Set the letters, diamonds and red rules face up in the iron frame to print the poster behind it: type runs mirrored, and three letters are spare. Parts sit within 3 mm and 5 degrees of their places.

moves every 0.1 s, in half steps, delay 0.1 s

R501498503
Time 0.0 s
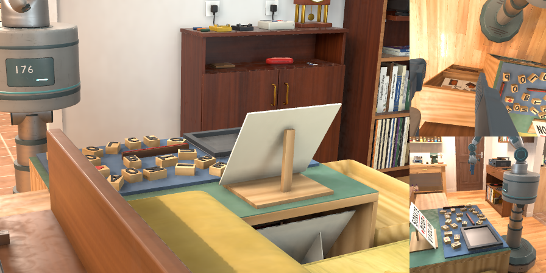C516 R352558618500600499595501532090e354420678

B500503500
B501512500
B502525500
B503538500
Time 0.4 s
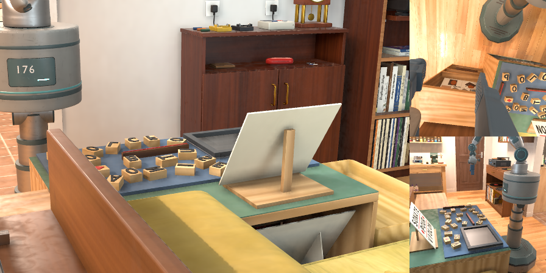C516 R354558619500600499595500532090e356420679

B504549500
B505558500
B506565501
B506568501
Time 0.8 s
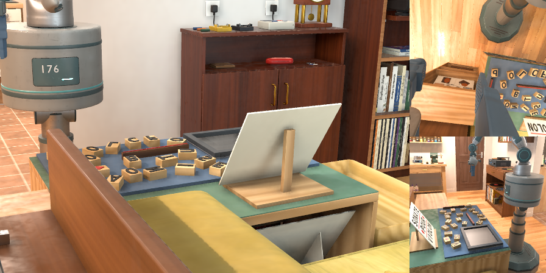C516 R374558624500600499595500532090e374420683

B505569501
B505568500
B505564500
B505557500
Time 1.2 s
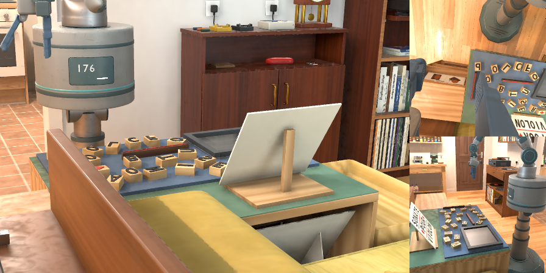C516 R401558631500600499595500533090e400420690

B504547501
B503536500
B502523500
B501511500
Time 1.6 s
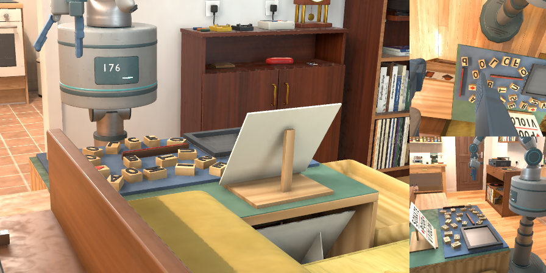C516 R419558635499600499595501533090e420420695

hold
hold
hold
hold
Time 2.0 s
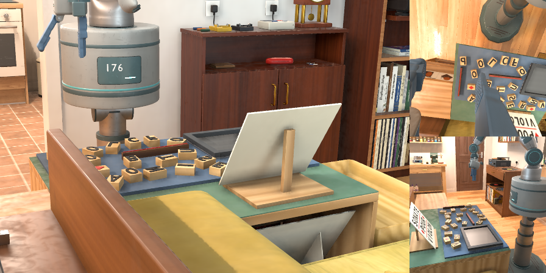C516 R420558635500600499595500533090e422420695

hold
hold
hold
R501496503e501506503
Re502510508
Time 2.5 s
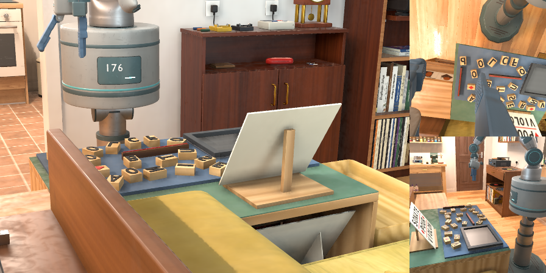C516 R420558635500600499595500533090e422420695

Re501514513
Re501514513
Re501516513
Re502520516
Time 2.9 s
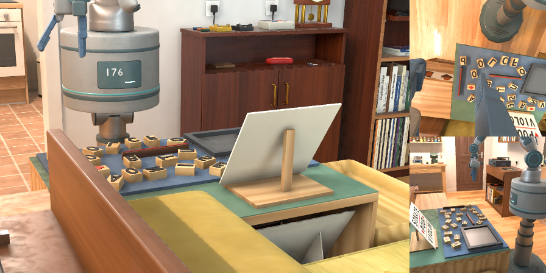C516 R420558635500600499595500533090e422422698

Re501522520
R501496503e502526523
Re502528523
Re502530523
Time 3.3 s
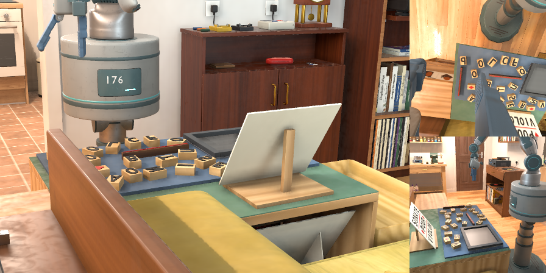C516 R420558635500600499595500533090e423426702

R502498501e502532523
Re502534523
Re502534523
Re502534523
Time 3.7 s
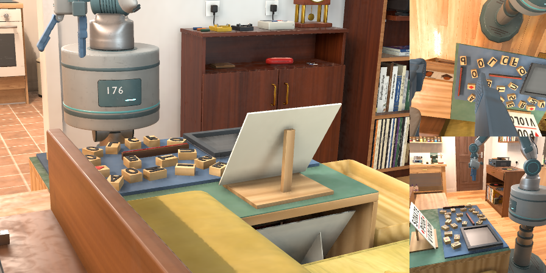C516 R420558635500600499595501533090e423432708

Re500536522
Re500536522
Re501536520
Re501536520
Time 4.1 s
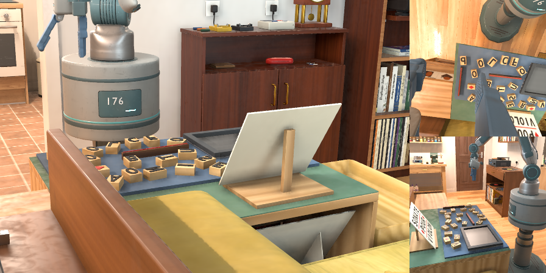C516 R420558635500600499595501533090e423438713

Re501538517
Re501538517
Re501538517
R502498501e500540514
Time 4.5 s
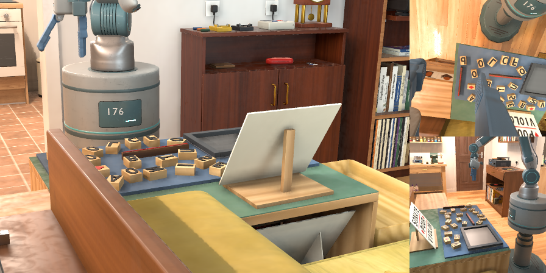C516 R420558635500600499595501533090e423446718

Re500540514
Re500540514
Re500536512
R499500502e500530507
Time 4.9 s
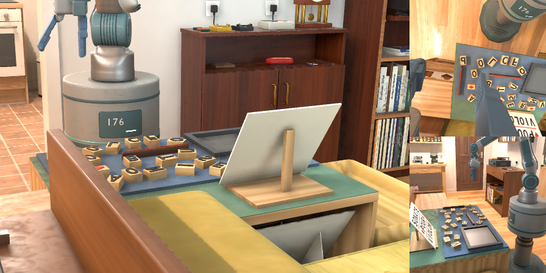C516 R420558635500600499595501532090e423453721

Re499522504
Re501518503
hold
Re500510500
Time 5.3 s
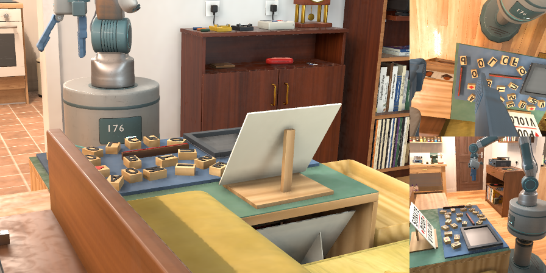C516 R420558635500600499595501532090e423458723

hold
hold
hold
hold
R514506500500490500460
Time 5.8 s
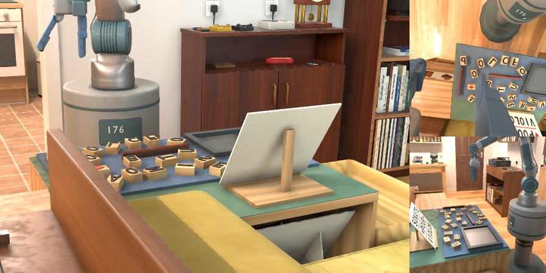C516 R420558635500600499595501532090e423459724

R530516498500478500460
R558532492500460500460
R583546487500442500464
R604558484500426500500
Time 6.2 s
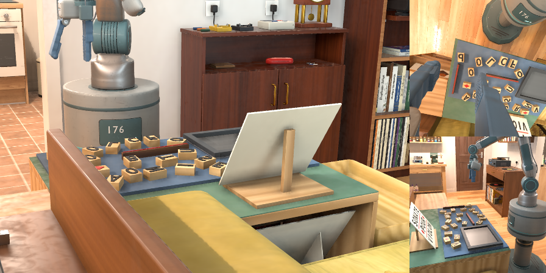C516 R425561634500600499589501546058e425460721

R615564482499416497500
R620566481499412497500
R621566479499412497500
R621566479499414497500
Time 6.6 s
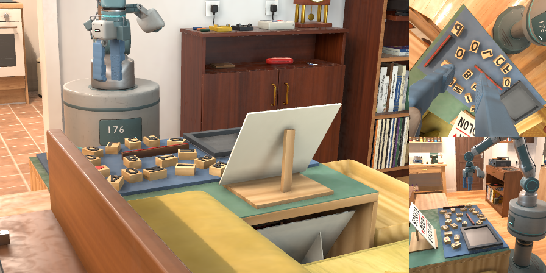C516 R448574630500600500551500586046e432464711

R620568481499414497500
R620568481499412497500
R620568481499412497500
R617566478499416497500
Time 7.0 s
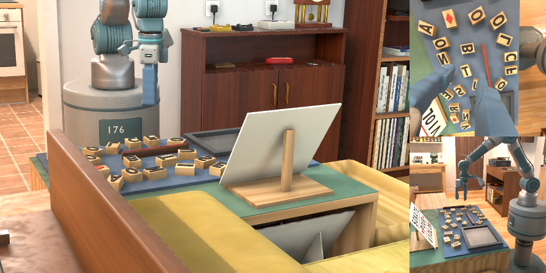C516 R472588625500600500492500600046e444472699

R609566480498420499500
R592564484498432499500
R574560489499446497500
R549552491499464497500
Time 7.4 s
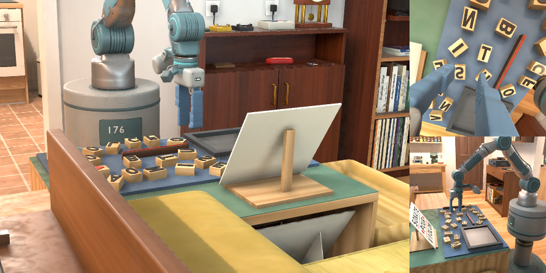C516 R494602621499600500441499580046e457483690

R530540494498478499500
R514522497498490499500
R503510499
R497504501
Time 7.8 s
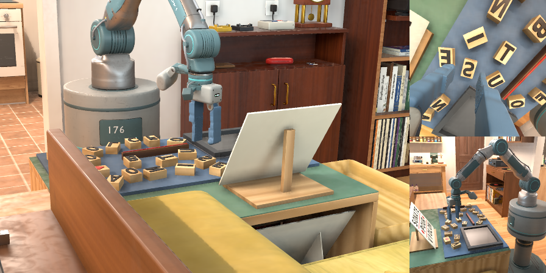C516 R502611620499600500426499568046e463490685

R497504501
hold
hold
hold
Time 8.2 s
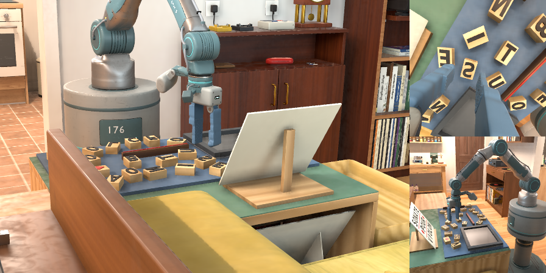C516 R502612620500600500426500568046e463490685

hold
hold
hold
R498496503
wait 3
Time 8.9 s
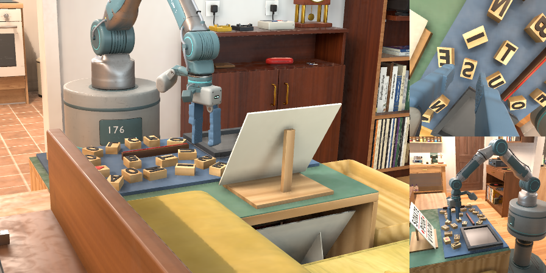C516 R501611620500600500427500568046e463490685

hold
R497496501
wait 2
R499498502
R499500502500500500492
R503512499498500499500
R505526496
R504536498
R500536500
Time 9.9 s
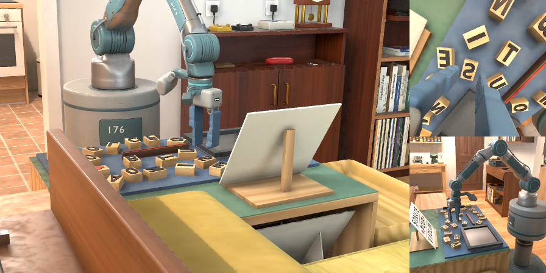C516 R502614619500600500427500568038e464491684

R499534502
R499530502
R499524502
R497514501
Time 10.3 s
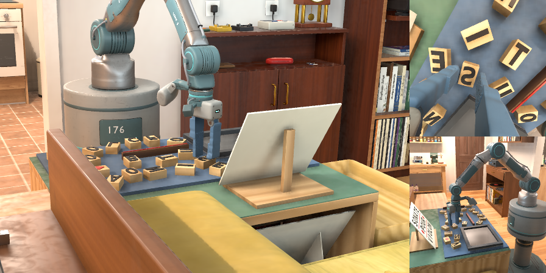C516 R502622619500600500427500568038e466495681

hold
R499500502
R499498502
hold
hold
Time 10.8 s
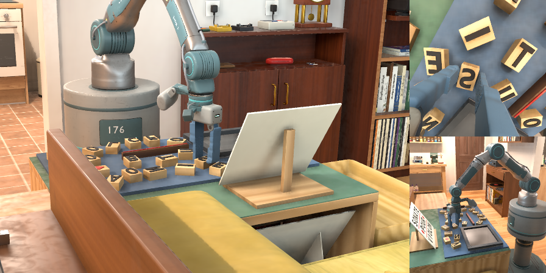C516 R502624619500600500427500568038e466496681

R499498502498500499487
hold
hold
hold
R497486501
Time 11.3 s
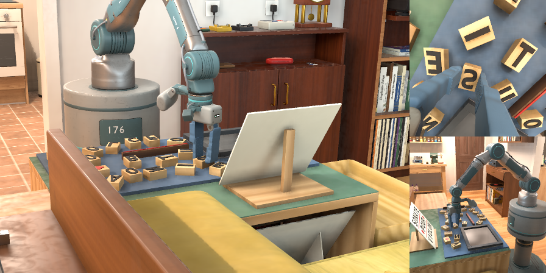C516 R502624619501600499427501568033e466496681

R497462501
R501442503500504500490
R505432508500514500500
R509442515502530501500
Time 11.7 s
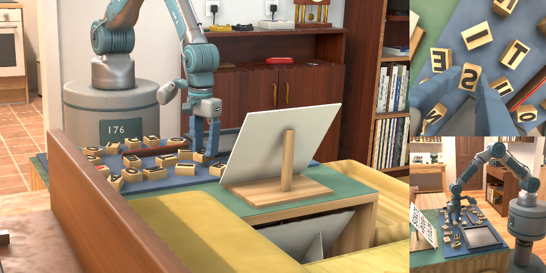C516 R502617619500600499428501569032e464491684

R516456527502552501500
R522476536500572500500
R526488544500586500500
R527494546500592500500
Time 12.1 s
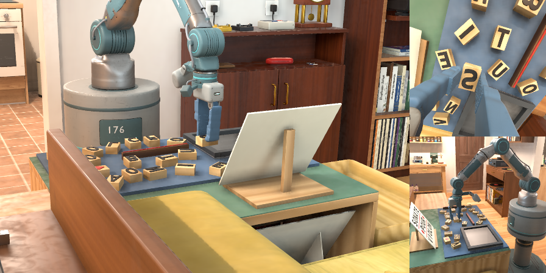C516 R506609624500600499454501589032e465488688

R529496547500596500500
R528498549501596498500
R528498549501596498500
R529498547500594500500
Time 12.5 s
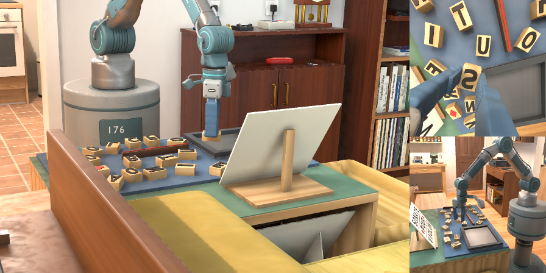C516 R512609633499600499519501598032e467485693

R527500546500592500500
R523502541498582499500
R519506534498568499500
R515510524498552499500
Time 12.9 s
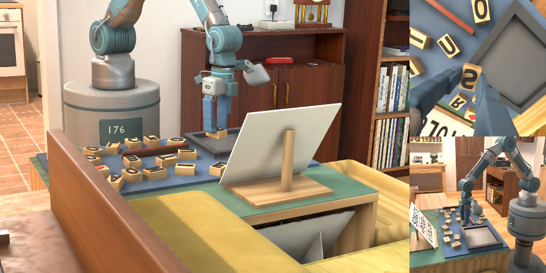C516 R517610642499600499573501568032e470484697

R508512517501534498500
R502508511501518498500
R501504506
R501502503500502500500
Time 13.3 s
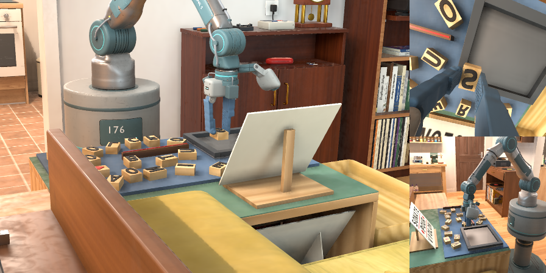C516 R520612646500600500589500546032e472484698

R499502502
hold
hold
hold
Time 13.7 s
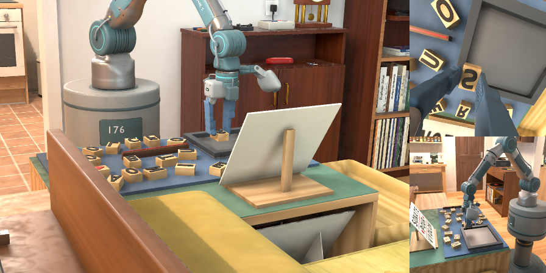C516 R520613646500600500589501545032e473485698

R500508500498502499500
R502522501
R502534501
R498534499
R495528497
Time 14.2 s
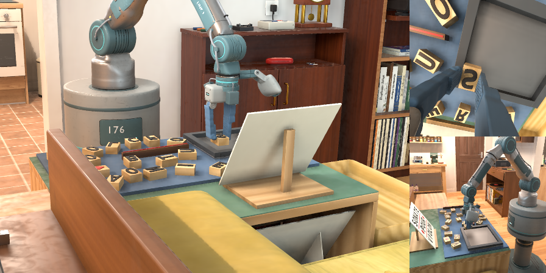C516 R521617646500600499590501544032e474487697

R494522494
R496512495
R498506499500502500510
R499500502500502500507
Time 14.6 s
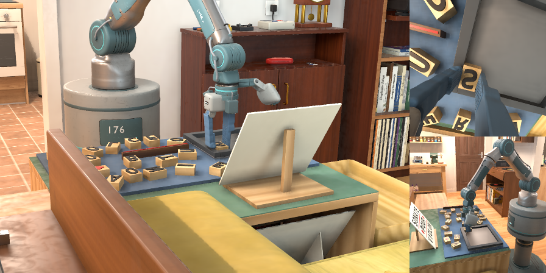C516 R520622645500600499590500544032e476490694

R499500502500500500500
hold
R499500502
hold
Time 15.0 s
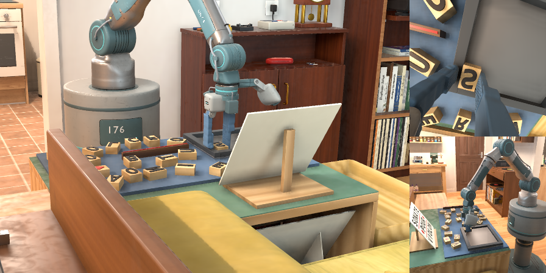C516 R520622645500600499590501544040e476490694

hold
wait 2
R499480502
R497462501501498498500
R488446492499492497500
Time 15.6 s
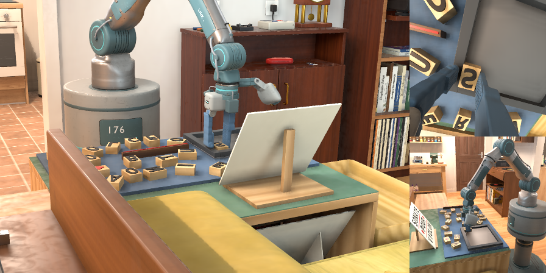C516 R520621645500600499590501544040e476490695

R472448481501480498500
R448458459500462500500
R425474439500444500518
R406488424500428500500
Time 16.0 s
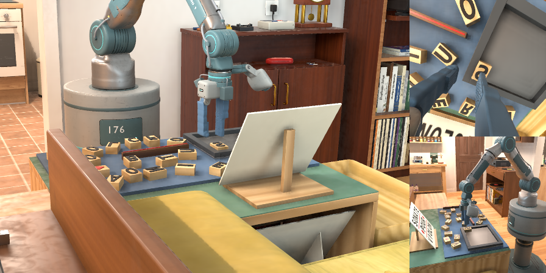C516 R513612639500600499580501560040e470484696

R396494415500418500500
R390496412500416500500
R389498411500416500500
R388498412499414502500
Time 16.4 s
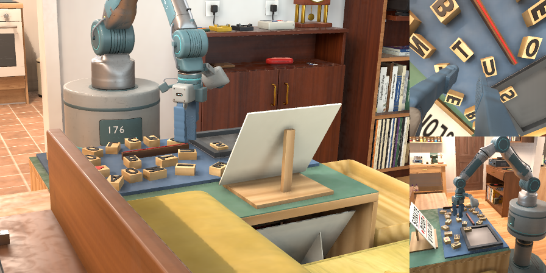C516 R493611622501600499536500593044e459485688

R390498412499414502500
R396500415499418502500
R401504418499424502500
R413510431497434501500
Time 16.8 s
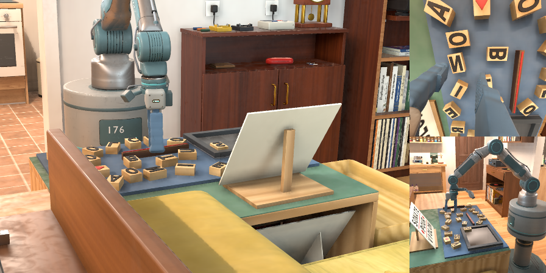C516 R471611604501600500478500598058e448490679

R432514446497448501500
R455516463496464502500
R474514478498478503500
R488510490499490502500
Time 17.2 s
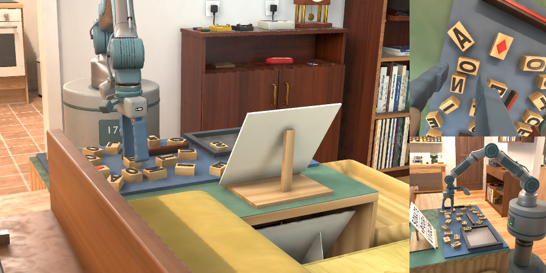C516 R458614594501600500447501585058e441496672

R497506498
R501502503
hold
R501498503
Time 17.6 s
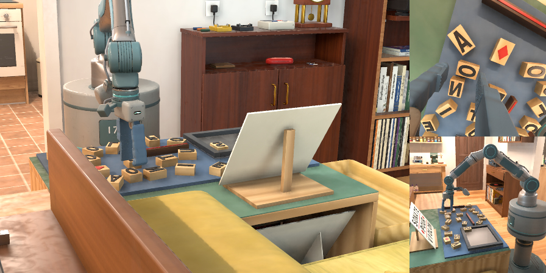C516 R457616593501600500445501583057e441497670

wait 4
R503498502
hold
hold
hold
